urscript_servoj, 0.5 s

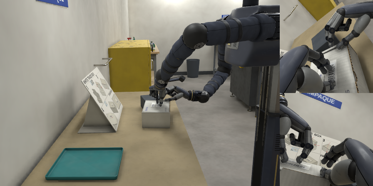R joints -17 32 -41 106 -105 -53 138, 424 -162 99, 88 17 -44, 47 -25 84, 8, tips 14 42 124, 21 64 126, 4 64 125, -10 43 56, -21 41 51. L joints 88 13 -127 87 -30 9 113, 473 -87 101, 2 -19 -98, -7 98 -19, 18, tips 17 -31 124, 24 -64 125, 7 -64 125, -10 -40 66, -21 -39 59. Torso joints 845. Base. Camera 679 1260 508, -7 -97 -25, -100 8 -3
servoj([-0.3018, 0.5515, -0.7105, 1.8521, -1.8329, -0.9242, 2.4080]) # right
rq_move(234) # right
set_thumb([0.014, 0.042, 0.124]) # right
set_index([0.021, 0.064, 0.126]) # right
set_middle([0.004, 0.064, 0.125]) # right
set_ring([-0.010, 0.043, 0.056]) # right
set_little([-0.021, 0.041, 0.051]) # right
servoj([1.5378, 0.2306, -2.2212, 1.5235, -0.5313, 0.1646, 1.9681]) # left
rq_move(207) # left
set_thumb([0.017, -0.031, 0.124]) # left
set_index([0.024, -0.064, 0.125]) # left
set_middle([0.007, -0.064, 0.125]) # left
set_ring([-0.010, -0.040, 0.066]) # left
set_little([-0.021, -0.039, 0.059]) # left
set_torso([0.845])
set_base([0.000, 0.000, 0.0000])

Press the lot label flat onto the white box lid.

servoj([-0.3895, 0.6269, -0.6437, 2.0490, -1.7446, -0.8900, 2.2928]) # right
rq_move(4) # right
set_thumb([0.017, -0.018, 0.119]) # right
set_index([0.024, 0.097, 0.126]) # right
set_middle([0.006, 0.097, 0.125]) # right
set_ring([-0.010, 0.041, 0.063]) # right
set_little([-0.021, 0.039, 0.058]) # right
servoj([1.6863, 0.3367, -2.1938, 1.6251, -0.5844, 0.2599, 2.0754]) # left
rq_move(22) # left
set_thumb([0.015, 0.007, 0.123]) # left
set_index([0.024, -0.099, 0.126]) # left
set_middle([0.007, -0.100, 0.125]) # left
set_base([0.000, 0.000, 0.0001])
